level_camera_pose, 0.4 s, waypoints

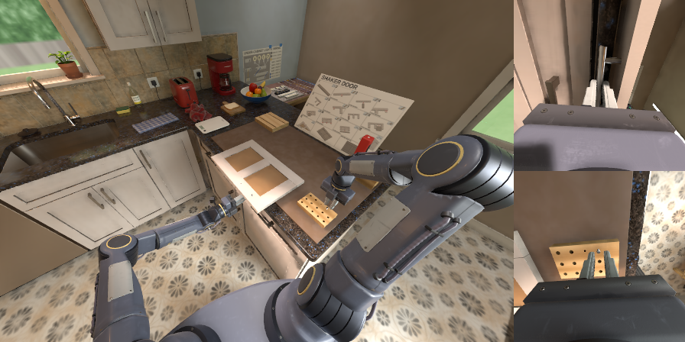R 308 612 414, 0 100 0, 61 -1 -80, 17. L -57 703 523, 80 -1 59, -1 -100 -1, 11. Base. Head -19 45. Camera 1597, 0 71 71, 100 0 0
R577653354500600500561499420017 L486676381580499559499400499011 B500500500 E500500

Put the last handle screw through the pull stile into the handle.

R577658354500600500561500420017 L486675381580498559499400499000 E501500
